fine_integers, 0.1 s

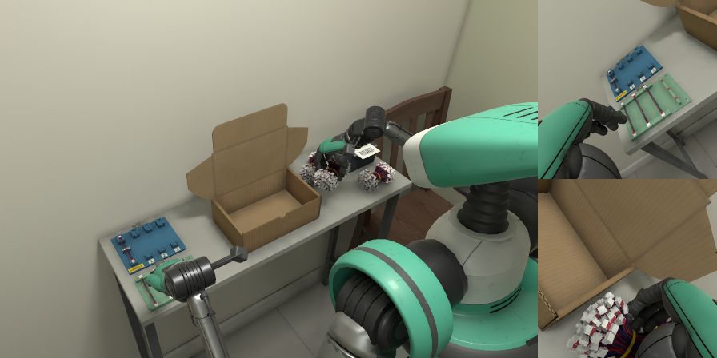R 526 -116 932, -4 -6 -100, 92 39 -6, 38, tips 15 19 124, 21 72 125, 4 71 125, -13 78 122, -28 77 109. L 359 417 956, 0 0 -100, -100 0 0, 96, tips 15 12 123, 21 -106 124, 4 -106 125, -13 -107 122, -28 -104 102. Base. Camera -170 584 1731, 62 -44 -65, -56 -83 2
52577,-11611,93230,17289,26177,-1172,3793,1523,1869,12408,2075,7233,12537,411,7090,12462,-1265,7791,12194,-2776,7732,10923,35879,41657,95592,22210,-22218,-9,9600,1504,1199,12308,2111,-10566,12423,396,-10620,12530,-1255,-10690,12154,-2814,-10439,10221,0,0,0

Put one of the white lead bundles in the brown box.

53013,-9014,94702,12725,28696,-1874,2293,1514,3202,12138,2079,6421,12355,411,6887,12405,-1255,7512,12095,-2739,7626,10932,35856,41685,95587,22206,-22222,1,9600,1504,1199,12309,2111,-10566,12424,395,-10620,12530,-1256,-10690,12154,-2814,-10439,10221,-2,3,2
